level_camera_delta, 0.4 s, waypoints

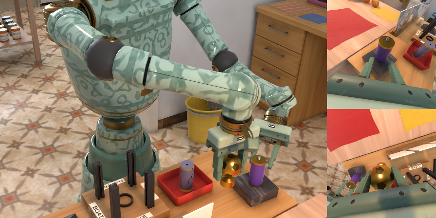R 159 613 736, -1 100 -1, -89 -1 -46, 54. L 291 736 922, -37 58 -73, -89 0 45, 42. Base. Camera 816, 1 52 85, 100 -1 0

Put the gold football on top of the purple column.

R560503578500491499490 L498531499504501498475 B500500500
